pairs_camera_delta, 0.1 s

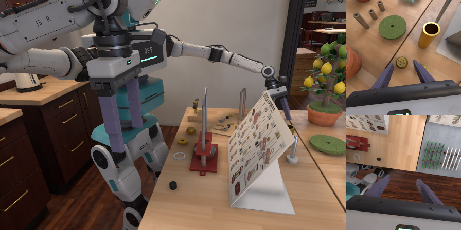R -97 39 470, 6 91 40, -21 41 -89, 96. L 567 24 1111, 27 96 -6, -89 23 -40, 71. Base. Camera 571, -6 -91 -41

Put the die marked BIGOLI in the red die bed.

R: position x=+0 y=+0 z=+0 | L: position x=+8 y=+5 z=+3 rotation rx=+0.1 ry=-0.3 rz=-0.6 | base forward=+0 left=+0 turn_left=+0.0
